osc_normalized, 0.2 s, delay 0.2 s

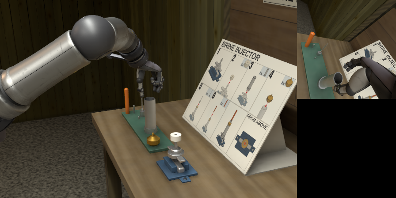R 556 -88 145, 0 0 -100, 99 12 0, 50, tips 12 8 105, 20 70 105, 5 70 105, -8 34 55. Base. Camera -136 -1048 541, 55 77 -34, 80 -59 -4

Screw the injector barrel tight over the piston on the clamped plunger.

[0.000, -0.001, -0.039, 0.000, 0.000, 0.000, -0.23, 0.000, 0.000, 0.000, 0.000, 0.000, 0.000, 0.000, 0.000, 0.000, 0.000, 0.000, 0.000, 0.000, 0.000, 0.000]
